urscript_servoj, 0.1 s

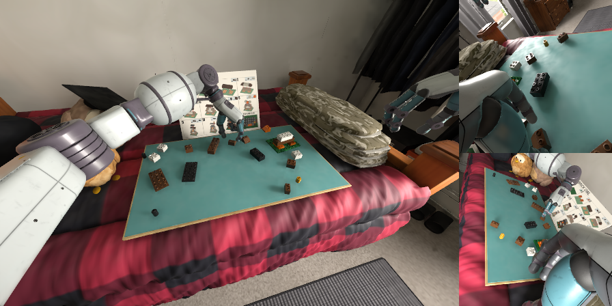R joints -9 84 66 100 119 -88 -50, 549 -579 243, -1 0 -100, 50 87 -1, 45, tips 21 25 153, 34 91 155, 9 91 155. L joints 116 14 -75 64 109 -83 -70, 812 -108 72, 1 0 -100, 47 88 1, 27, tips 22 -25 153, 22 -91 155, 8 -55 93. Torso joints 271. Camera 262 -13 481, 73 -12 -68, -16 -99 0
servoj([-0.1484, 1.4631, 1.1451, 1.7538, 2.0729, -1.5400, -0.8702]) # right
rq_move(158) # right
set_thumb([0.021, 0.025, 0.153]) # right
set_index([0.034, 0.091, 0.155]) # right
set_middle([0.009, 0.091, 0.155]) # right
servoj([2.0198, 0.2358, -1.3072, 1.1239, 1.9059, -1.4517, -1.2176]) # left
rq_move(197) # left
set_thumb([0.022, -0.025, 0.153]) # left
set_index([0.022, -0.091, 0.155]) # left
set_middle([0.008, -0.055, 0.093]) # left
set_torso([0.271])

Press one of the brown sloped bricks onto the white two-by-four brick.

rq_move(157) # right
set_middle([0.009, 0.092, 0.155]) # right
servoj([2.0035, 0.2284, -1.3089, 1.1168, 1.8926, -1.4408, -1.2248]) # left
set_middle([0.008, -0.055, 0.092]) # left
